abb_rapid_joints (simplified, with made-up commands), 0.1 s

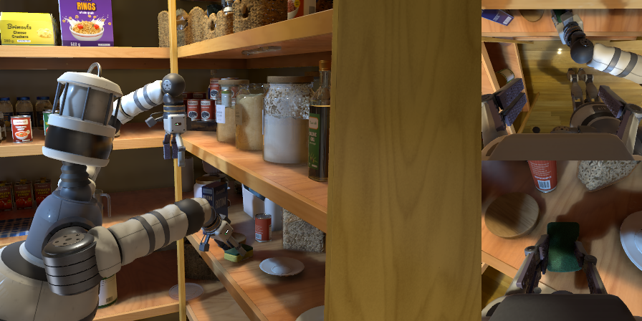R joints 115 -23 69 54 -110 -52 67, 529 224 820, 60 27 -75, 42 -91 1, 44. L joints 170 39 67 86 -45 -111 46, 340 220 1127, 0 0 -100, 0 -100 0, 120. Torso joints 402. Camera 38 -1094 1386, 36 92 -19, 93 -36 -1
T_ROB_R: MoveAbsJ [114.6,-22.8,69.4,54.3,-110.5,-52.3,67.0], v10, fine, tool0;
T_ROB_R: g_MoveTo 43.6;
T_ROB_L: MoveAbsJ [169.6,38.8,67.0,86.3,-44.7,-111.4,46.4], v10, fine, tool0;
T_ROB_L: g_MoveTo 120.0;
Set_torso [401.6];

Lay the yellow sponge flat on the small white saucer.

T_ROB_R: MoveAbsJ [115.0,-18.1,69.6,59.5,-112.2,-51.6,68.1], v300, fine, tool0;
T_ROB_R: g_MoveTo 42.6;
T_ROB_L: MoveAbsJ [169.6,38.7,67.0,86.1,-44.7,-111.4,46.4], v10, fine, tool0;
